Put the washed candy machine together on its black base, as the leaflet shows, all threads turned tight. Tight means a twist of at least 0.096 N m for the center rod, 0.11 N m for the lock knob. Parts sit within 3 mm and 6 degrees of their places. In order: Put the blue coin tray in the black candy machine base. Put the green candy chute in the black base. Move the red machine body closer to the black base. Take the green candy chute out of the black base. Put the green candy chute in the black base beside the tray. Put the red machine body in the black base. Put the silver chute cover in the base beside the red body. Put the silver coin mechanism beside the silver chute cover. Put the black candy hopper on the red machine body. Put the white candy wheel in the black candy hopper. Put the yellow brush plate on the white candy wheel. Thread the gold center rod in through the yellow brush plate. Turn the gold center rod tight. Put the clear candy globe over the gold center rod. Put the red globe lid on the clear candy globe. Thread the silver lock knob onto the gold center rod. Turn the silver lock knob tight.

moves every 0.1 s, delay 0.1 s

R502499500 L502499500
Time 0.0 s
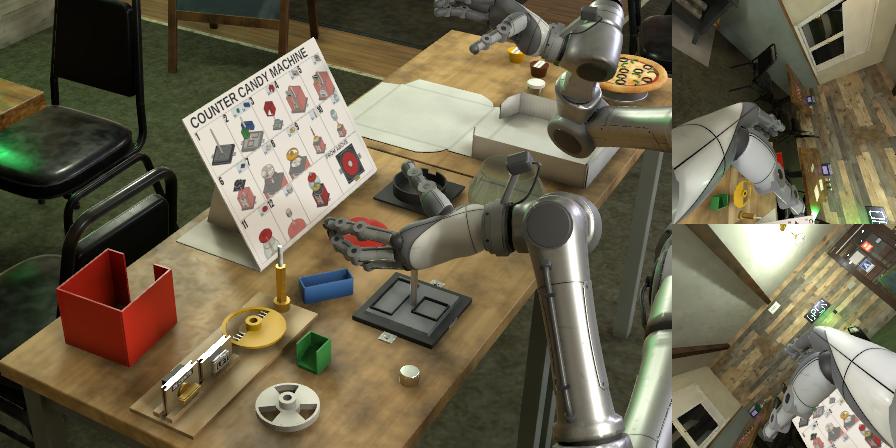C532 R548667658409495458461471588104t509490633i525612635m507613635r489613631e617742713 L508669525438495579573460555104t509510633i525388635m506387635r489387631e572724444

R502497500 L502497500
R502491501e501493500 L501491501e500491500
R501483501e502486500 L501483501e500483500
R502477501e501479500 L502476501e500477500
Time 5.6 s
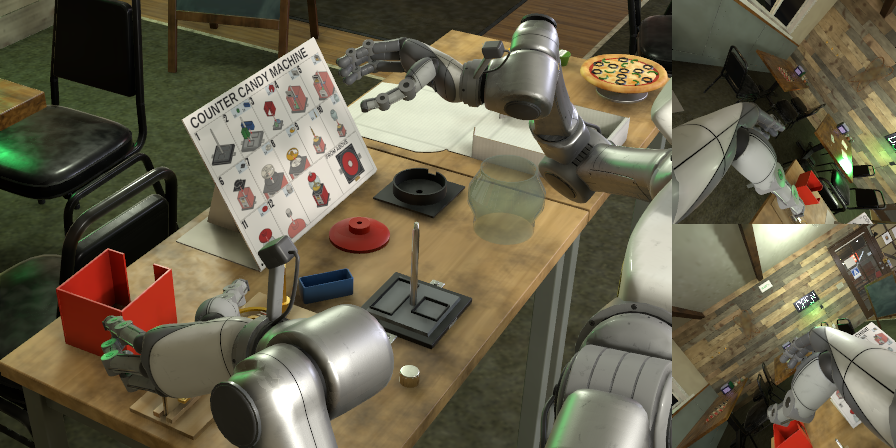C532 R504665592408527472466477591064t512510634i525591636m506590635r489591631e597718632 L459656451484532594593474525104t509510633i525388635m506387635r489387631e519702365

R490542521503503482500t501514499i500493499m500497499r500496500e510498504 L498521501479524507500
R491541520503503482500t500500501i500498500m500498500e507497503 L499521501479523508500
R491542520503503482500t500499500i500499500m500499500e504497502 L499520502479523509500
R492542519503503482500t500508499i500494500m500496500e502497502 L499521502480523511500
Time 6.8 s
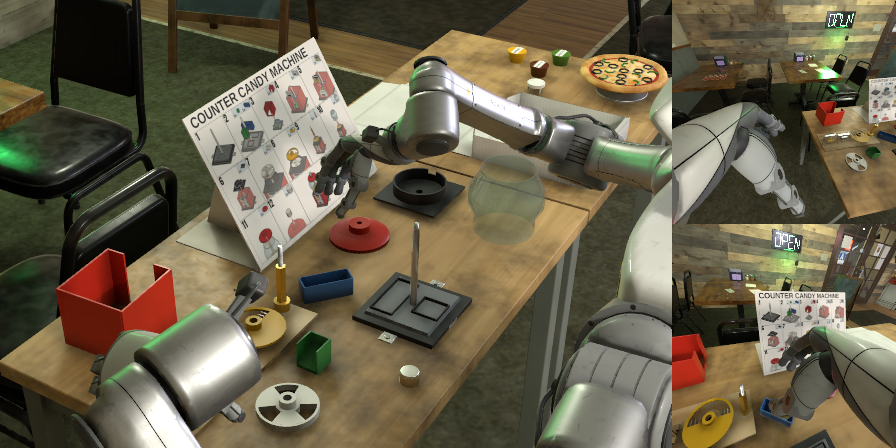C532 R496727616457590490465494594051t513517634i525584635m506585635r489586631e600715634 L458679451522584550591500459104t509510633i525388635m506387635r489387631e512695367

R502546514503503481500e485480503
R502542513503503483500e484486500
R502535511502502485500e483488498
R502525507502501489500e486490498
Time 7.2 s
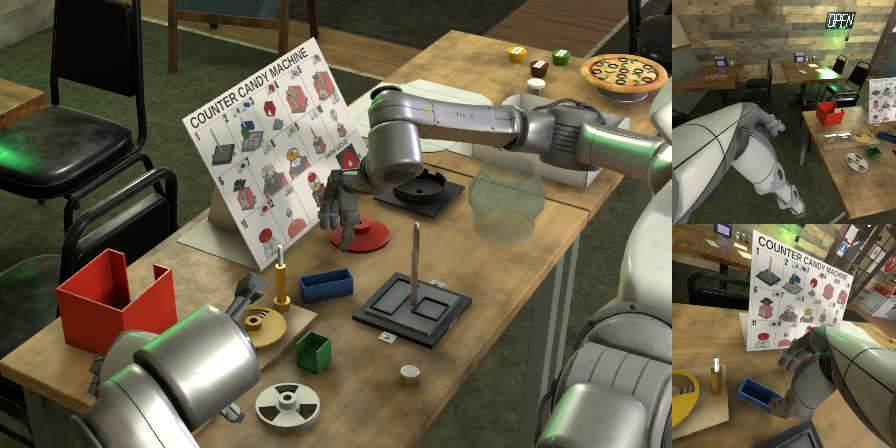C532 R497747623483598495468499595051t513517634i525584635m506585635r489586631e595708636 L458679451522584550591500459104t509510633i525388635m506387635r489387631e512695367

R502516505501501494500e491493499
R502507502501501497500
hold
hold
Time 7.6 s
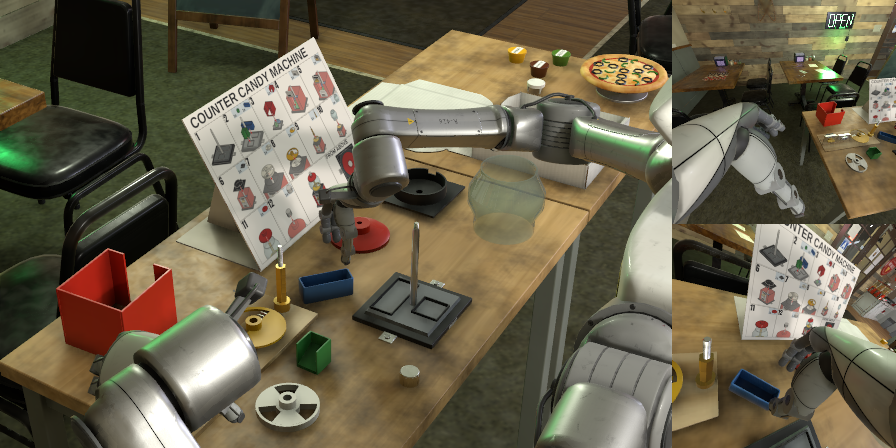C532 R498753624492600497469500595051t513517634i525584635m506585635r489586631e591705635 L458679451522584550591500459104t509510633i525388635m506387635r489387631e512695367

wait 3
L503498501
R502499500
hold
hold
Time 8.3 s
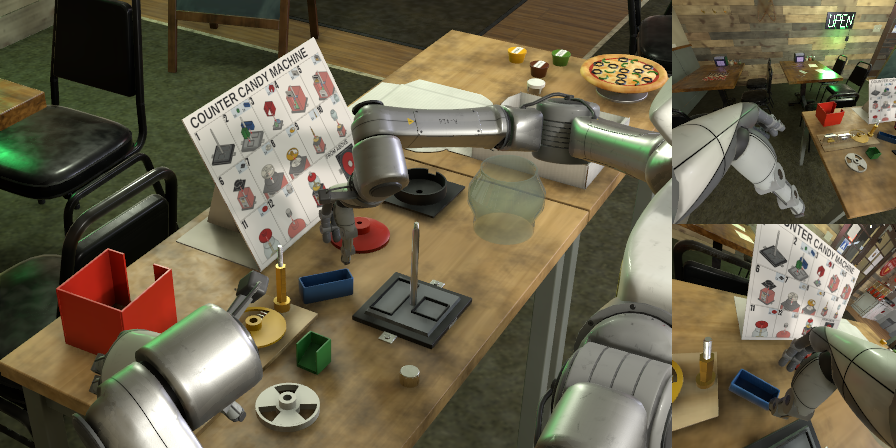C532 R498753624492600498469500595051t513517634i525584635m506585635r489586631e591705635 L459679451522584550591500459104t509510633i525388635m506387635r489387631e512695367

L502499500
hold
R501501500
R501504500
R500510499499499500500
R500516499
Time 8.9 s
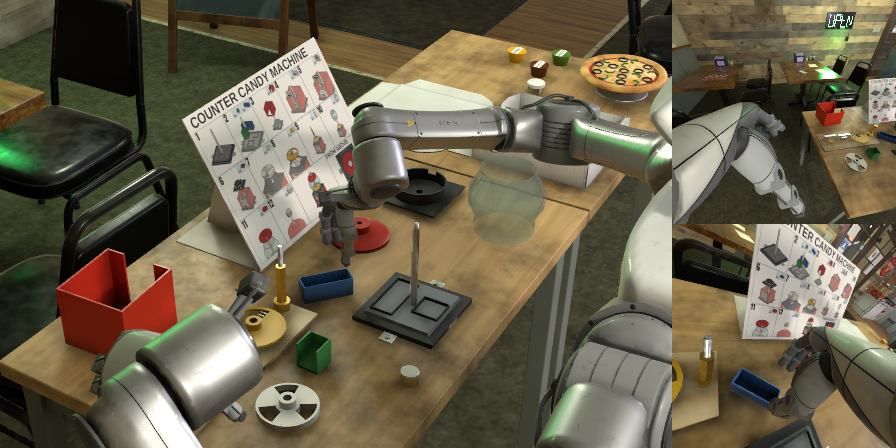C532 R498754624492600497469500595051t513517634i525584635m506585635r489586631e591705635 L459679451522584550591500459104t509510633i525388635m506387635r489387631e513695367

R500521499
R500523499
R501521500
R501518500
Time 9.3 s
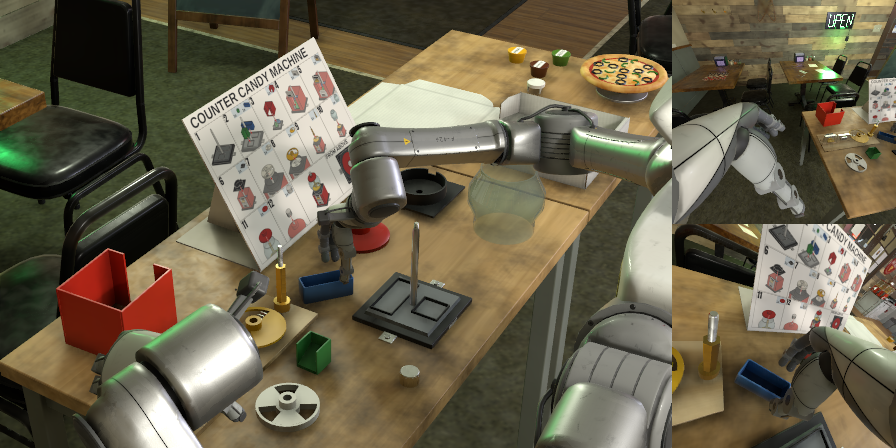C532 R497764624492600497469501595051t513517634i525584635m506585635r489586631e591709634 L459679451522584550591500459104t509510633i525388635m506387635r489387631e513695367

R502513500
R502508500
R501503500
hold
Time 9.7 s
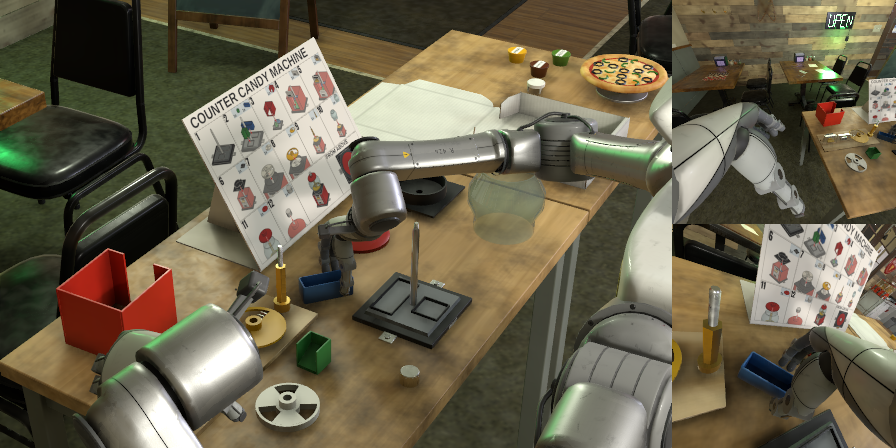C532 R497769624492600497469501595051t513517634i525584635m506585635r489586631e592712633 L459679451522584550591500459104t509510633i525388635m506387635r489387631e513695367

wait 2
Rt500503500i500497500m500497500r500496500
Rt501507500i500493500m500493500r500493500
Rt502510500i500490500m500490500r500490500
Rt502511500i500489500m500489500r500489500
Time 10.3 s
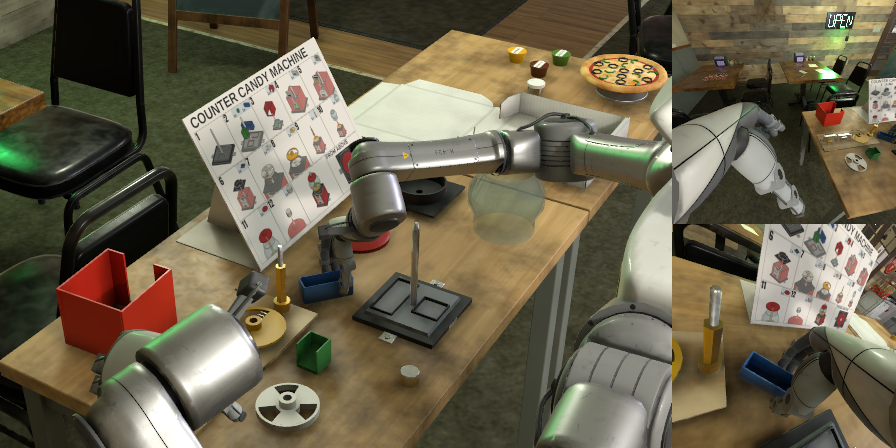C532 R497769624492600497469501595043t514521634i525580635m506580635r489581631e591712633 L459679451522584550591500459104t509510633i525388635m506387635r489387631e513695367

Rt502510500i500495500m500493500r500495500
Rt500497500i500498500m500495500r500495500
Rt500506498i500496499m500499499r500499500
Rt501515496i499491497m500497498r500497499
Rt502524493i499488496m500496498r500497499
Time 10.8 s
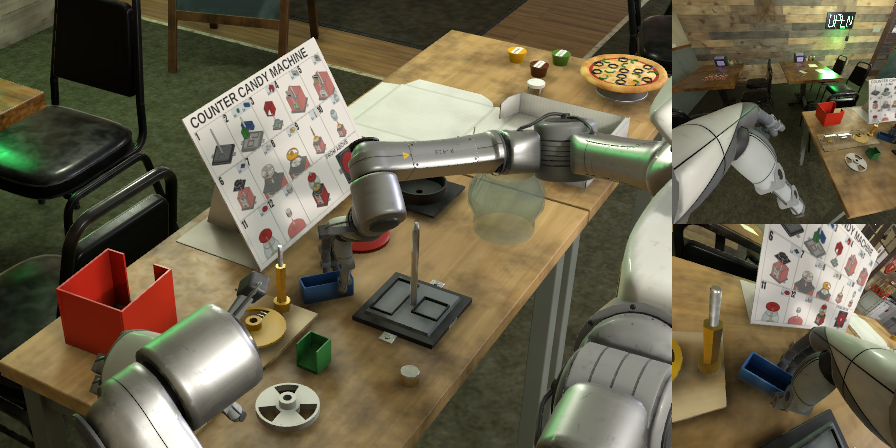C532 R497769624492600497469501595032t514525634i525573635m506573636r489572632e591712633 L459679451522584550591500459104t509510633i525388635m506387635r489387631e513695367

Rt502522494
R501498500t502522494i499488497m500494498
R501496500t502521494
R502491500t502522494
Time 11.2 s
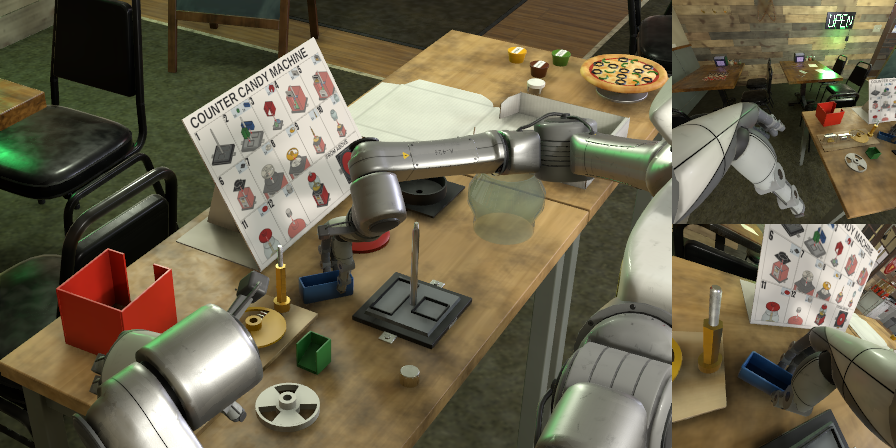C532 R497769624492600497469501595029t515527634i525572635m507573635r489573631e591712633 L459679451522584550591500459104t509510633i525388635m506387635r489387631e513695367

R502484500t502522494e501496502
R501477500t502522494e499493502
R501472500t502521494e497488503
R501472500t502521494e498487504
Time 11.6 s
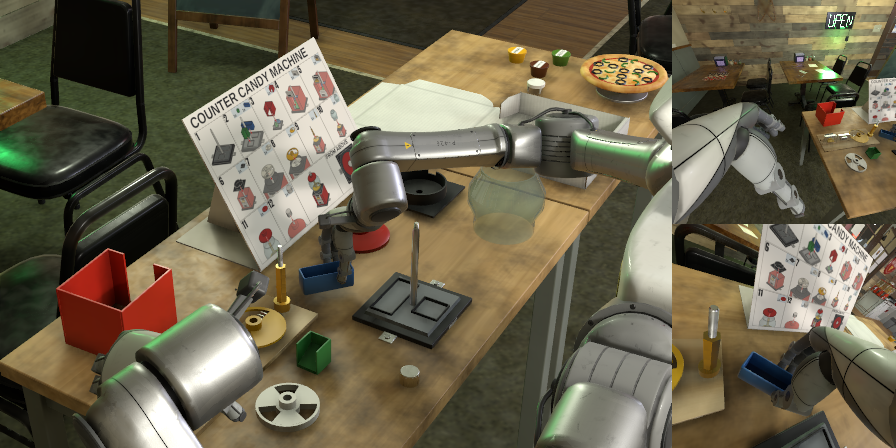C532 R497763624492600497469501595029t515528634i525572635m507573635r489573631e592710634 L459679451522584550591500459104t509510633i525388635m506387635r489387631e513695367

R501478501t502521494
R501487501t502521494
Rt502521494
Rt502521494
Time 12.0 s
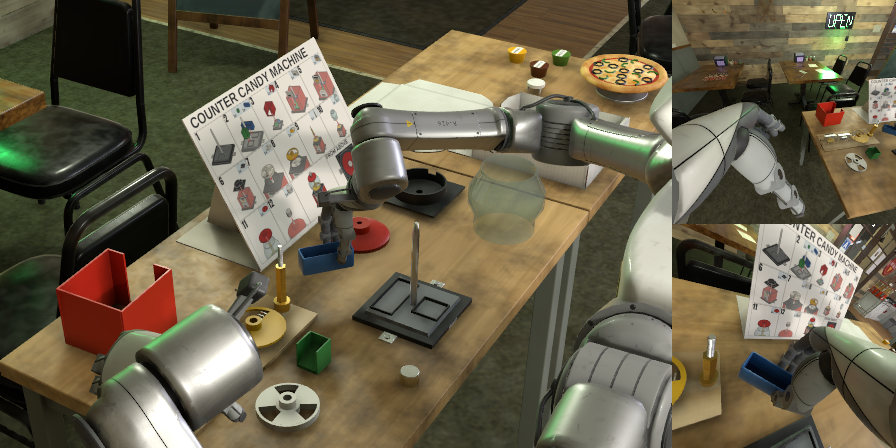C532 R497754624492600497469501595029t515527634i525572635m507573635r489573631e591705635 L459679451522584550591500459104t509510633i525388635m506387635r489387631e513695367

Rt502521494
Rt502521494
R504498499500499500500t502521494
R508495498500498500500t502521494
R515491498500495501500t502521494
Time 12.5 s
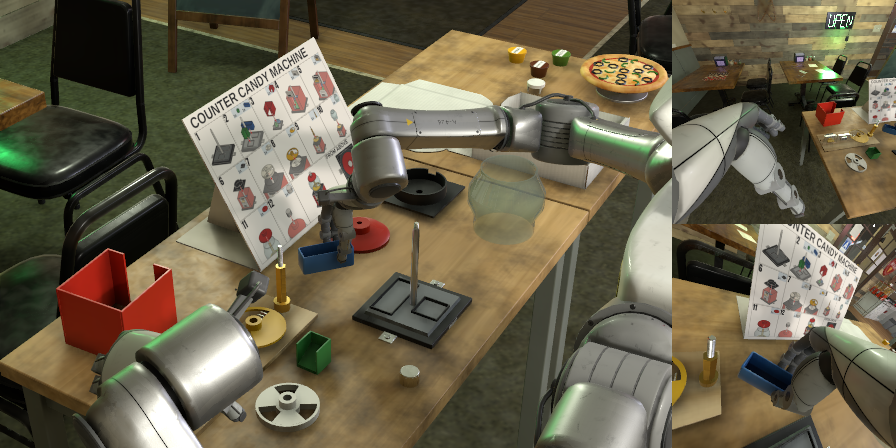C532 R497753623492600497468501595029t515527634i525572635m507573635r489573631e591705635 L459679451522584550591500459104t509510633i525388635m506387635r489387631e513695367

R522487498500491501500t502521494
R527486500500486500500t502521494
R528487502500481500500t502521494
R527490505499478500500t502521494
